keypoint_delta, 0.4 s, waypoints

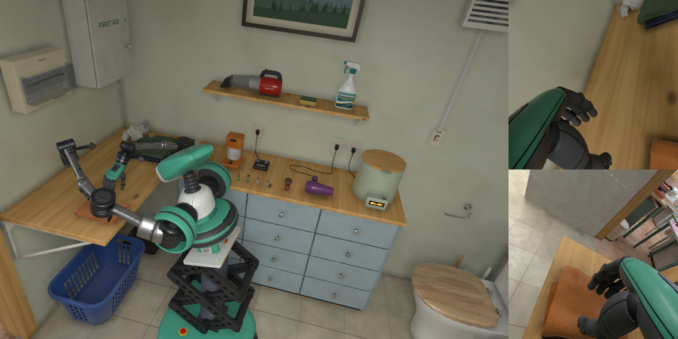R -569 1026 1368, 0 100 -1, -44 -1 -90, 40, tips 15 20 124, 21 75 125, 4 76 125, -13 76 122, -27 78 109. L -776 945 1406, -3 100 5, 45 6 -89, 56, tips 15 -11 124, 21 -82 125, 4 -82 125, -13 -83 122, -28 -85 109. Base. Camera 2011, 5 52 85, 99 -10 0

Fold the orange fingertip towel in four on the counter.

R481555409494495516514503517t500500501i500498500m500498500r500498500l500498500 L500501501503500495499499503t500500500i500500500m500500500r500500500l500500500 B500500500
